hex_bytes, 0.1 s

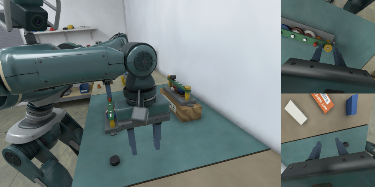R -10 257 296, 0 100 0, -98 0 -22, 46. L -190 292 746, 0 100 0, -30 0 95, 36. Base. Camera 384, -3 37 93, 100 8 0

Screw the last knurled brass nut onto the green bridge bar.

80080080080080080094F77B8177BF802801689AB6800800800
